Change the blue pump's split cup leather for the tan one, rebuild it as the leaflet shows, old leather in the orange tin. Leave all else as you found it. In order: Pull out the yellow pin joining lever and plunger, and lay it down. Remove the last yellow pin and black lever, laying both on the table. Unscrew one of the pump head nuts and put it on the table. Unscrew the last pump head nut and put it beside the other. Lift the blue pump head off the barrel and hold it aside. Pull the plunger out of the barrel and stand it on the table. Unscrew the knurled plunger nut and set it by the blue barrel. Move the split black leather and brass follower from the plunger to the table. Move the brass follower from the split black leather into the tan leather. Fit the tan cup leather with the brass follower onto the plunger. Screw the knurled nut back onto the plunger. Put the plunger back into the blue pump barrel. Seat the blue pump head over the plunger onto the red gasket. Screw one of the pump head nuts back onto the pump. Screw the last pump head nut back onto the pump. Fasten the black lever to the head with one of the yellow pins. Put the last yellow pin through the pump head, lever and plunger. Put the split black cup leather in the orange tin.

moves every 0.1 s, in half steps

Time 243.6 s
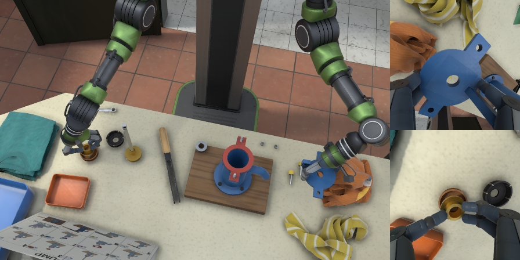C563 R402807390508600504587491548023t500479627i512519631m488518631e451718467 L592779356482598491408480467066t500543643i512459645m488462645e588719447

R501498504
hold
R501498504
hold
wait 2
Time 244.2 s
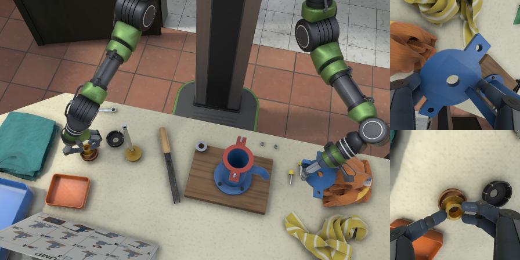C563 R402807390508600504587491548023t500478628i512519631m488518631e451718467 L592779356482598491408480467066t500543643i512459645m488462645e588719447

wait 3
Lt500470493m500514499
R499502502
R499514502
R499526502
R499534502
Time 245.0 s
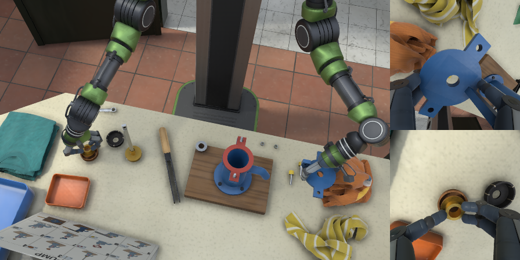C563 R402810390508600504587491548023t500478628i512519631m488518631e451718467 L592779356482598491408480467066t500543643i512459645m488461645e588719447

R501534502
R501528502
R501518502
hold
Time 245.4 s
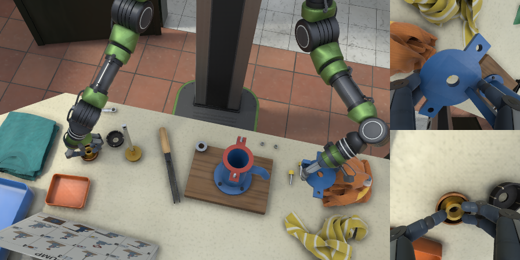C563 R402815390508600504587490548023t500478629i512519631m488518631e449717464 L592779356482598491408480467066t500543643i512459645m488461645e588719447

R501502502t500503499i500496498m500497499
Rt500501500i500499500m500499500
Rt500499500i500501500m500501500
R499500502t500498500i500503500m500503500
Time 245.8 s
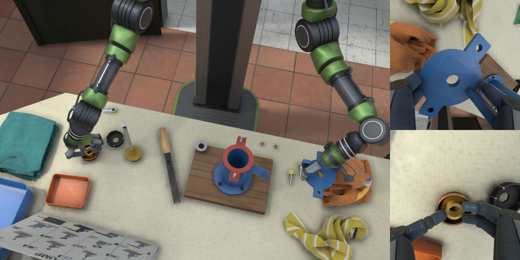C563 R402815390508600504587491548024t500477629i512519631m488518631e449716463 L592779356482598491408480467066t500543643i512459645m488461645e588719447

hold
Rt500498500
R499492502
R499480502
R501464502i500501500m500501500
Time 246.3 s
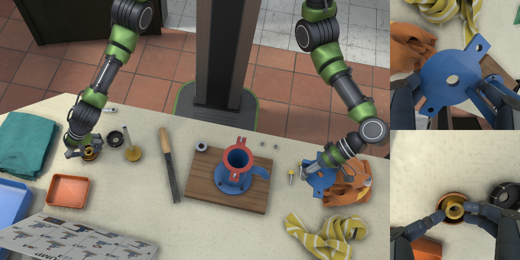C563 R402814390508600504587491548029t500476629i512522631m488521631e449717464 L592779356482598491408480467066t500543643i512459645m488461645e588719447

R501450504t500501501m500502500
R501446504
R501448504
R501460504
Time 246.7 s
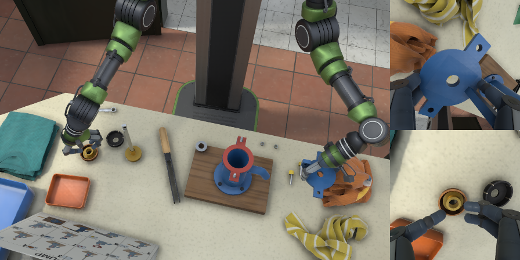C563 R402807390508600504587491548029t500476630i512523631m488523631e451718468 L592779356482598491408480467066t500543643i512459645m488461645e588719447

hold
R499488502
Rt500499500
hold
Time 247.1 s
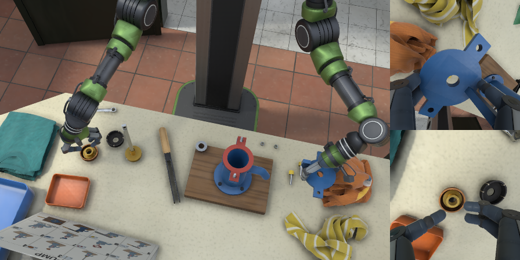C563 R402804390508600504587491548030t500476630i512523631m488523631e452719469 L592779356482598491408480467066t500543643i512459645m488461645e588719447

hold
hold
hold
R501498502
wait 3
Rt500496505i500504504m500504504
Rt500482514i500518513m500518513
Rt500464516i500537516m500536516
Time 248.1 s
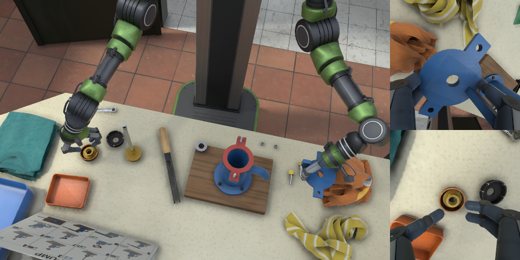C563 R402804390508600504587491548042t500470636i512528637m488528636e452719469 L592779356482598491408480467066t500543643i512459645m488461645e588719447

Rt500458510i500540511m500540511
Rt500471504i500533503m500533503
Rt500486500
Rt500493499i500508499m500508499
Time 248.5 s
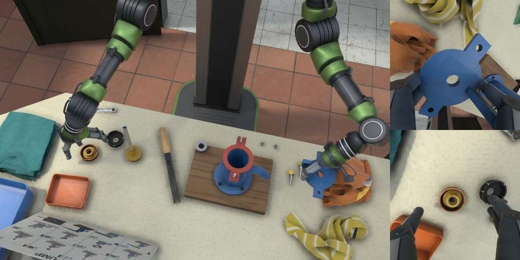C563 R402804390508600504587491548125t500429647i512572647m488572647e452719469 L592779356482598491408480467066t500543643i512459645m488461645e588719447

hold
Rt500500499i500498500m500498500
R499500502496500499500t500511500i500489500m500489500
R497500505489502497500i500489500m500489500
R497502505484504496500t500511499i500490499m500490499
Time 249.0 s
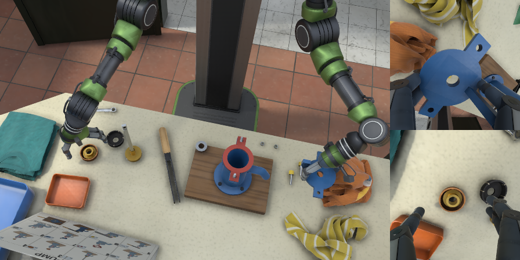C563 R402804390509600503587491548113t500435646i512564647m488564647e452719469 L592779356482598491408480467066t500543643i512459645m488461645e588719447

R498502507482504495500t500510499i500490499m500490499
R498502507482506495500t500511500i500490500m500489500
R497502505482504495500t500512500i500489500m500488500
R497504505482506495500t500502500i500499500m500498500
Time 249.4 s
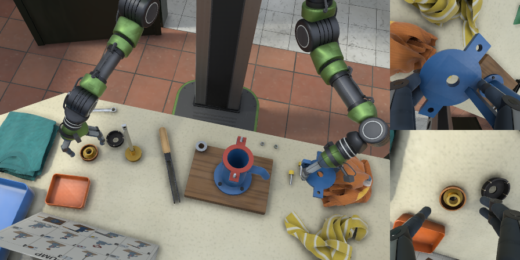C563 R402804390511599493588493547088t500447646i512553647m488552647e453720473 L592779356482598491408480467066t500543643i512459645m488461645e588719447

R497504505480504495500t500506500i500496500m500496500
R497502505480506495500i500496500m500496500
R498502507480504495500t500504500i500496500
R497502505480506495500t500501500i500500499m500499500
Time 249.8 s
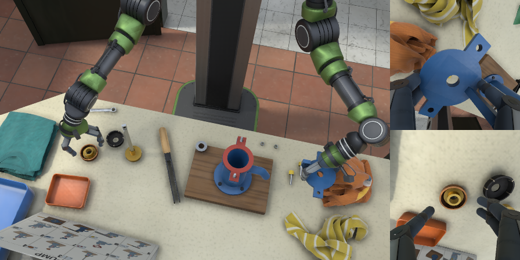C563 R402805390514597482589496545078t500453646i512548647m488547647e454722477 L592779356482598491408480467066t500543643i512459645m488461645e588719447

R497504505480506495500t500506500i500496500m500495500
R500504506482506495500t500501500i500499500m500499500
R499504504482504495500t500499500i500498500
R499504504482504495500
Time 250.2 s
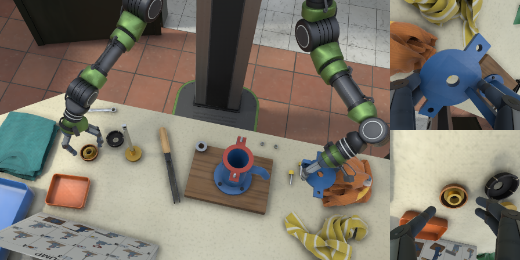C563 R402806390516595472590498543075t500454646i512547647m488545647e455722480 L592779356482598491408480467066t500543643i512459645m488461645e588719447

R497506505480504497500
R500516506484504496500
R497528505
R499536504
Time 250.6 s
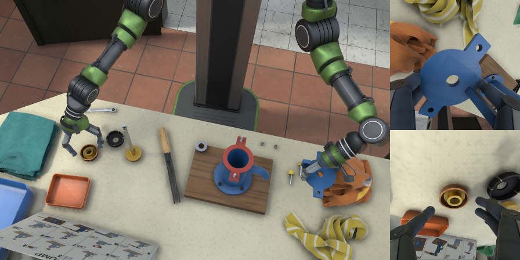C563 R402808391517592464591499541076t500453646i512546646m488546647e456723482 L592779356482598491408480467066t500543643i512459645m488461645e588719447

R499538502
R499530502498500501500
hold
hold
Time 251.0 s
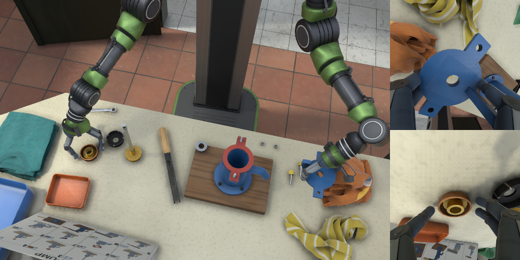C563 R401813391517591463591500541076t500453646i512546646m488546647e454722480 L592779356482598491408480467066t500543643i512459645m488461645e588719447

Rt500502500i500497500m500497500
Rt500511500i500489500m500489500
Rt500512500i500488500m500488500
Rt500501500i500499500m500499500
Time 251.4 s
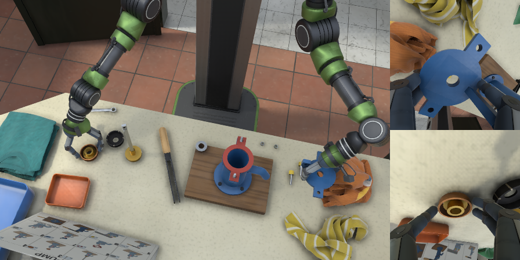C563 R401813391517591463591500541060t500461646i512538647m488538647e454722480 L592779356482598491408480467066t500543643i512459645m488461645e588719447

Rt500503500i500497500m500497500
Rt500509498i500494499m500493499
R501498502t500515497i500488498m500488498
R501486502
R501470502t500513498i500488499m500488499
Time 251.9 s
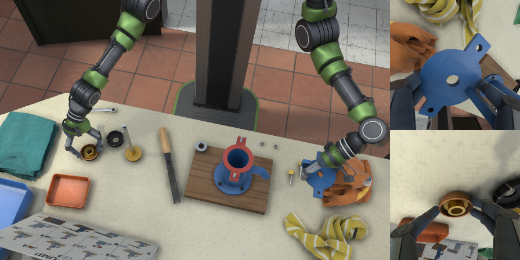C563 R401813391517591463591500541054t500464645i512537646m488534646e454722480 L592779356482598491408480467066t500543643i512459645m488461645e588719447

R499440502m500489499
R499412504t500513498i500485498m500493499
R504384507
R514370511
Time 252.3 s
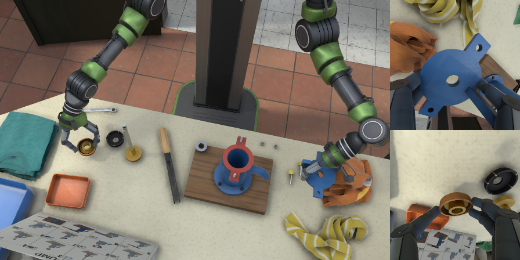C563 R401799391516591463591500541054t500465645i512538647m488533646e458723485 L592779356482598491408480467066t500543643i512459645m488461645e588719447

R531366520
R548370530t500511499
R564378542
R577384549
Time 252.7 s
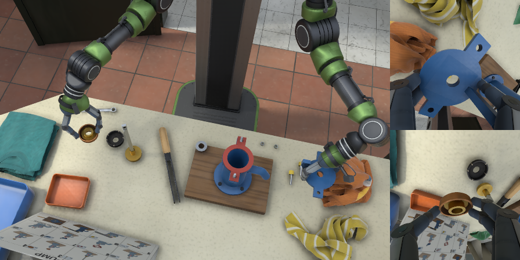C563 R409780395516591463591500541054t500464645i512537647m488533646e464725493 L592779356482598491408480467066t500543643i512459645m488461645e588719447

R585386555
R587388556i500486498m500494499
R588390554
R585394550t500511498i500487498
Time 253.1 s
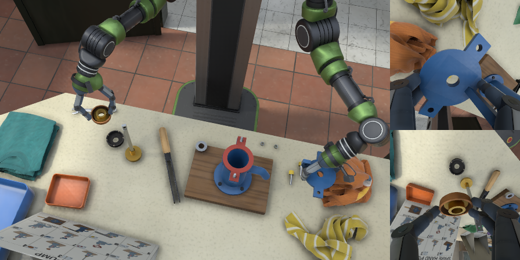C563 R422762403516591463591501541054t500464645i512537647m488533646e472725504 L592779356482598491408480467066t500543643i512459645m488461645e588719447

R578408534m500495499
R571428515
R559452489
R551472467
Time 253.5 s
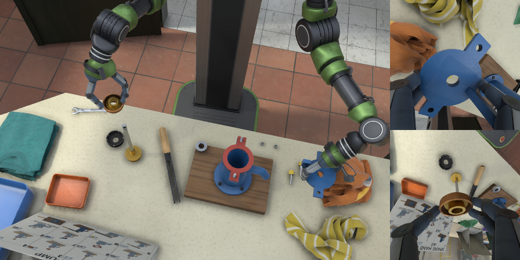C563 R433751405516591463591501541054t500464645i512537647m488533646e473724510 L592779356481598491408480467066t500543643i512459645m488461645e588719447

R543486446
R537496435
R533502434
R530504439
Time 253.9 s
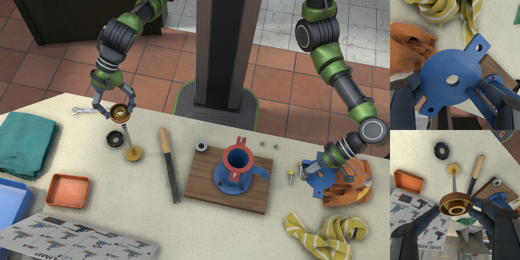C563 R439751395516591463591500541054t500464645i512537647m488533646e470725504 L592779356482598491408480467066t500543643i512459645m488461645e588719447

R521502457
hold
hold
hold
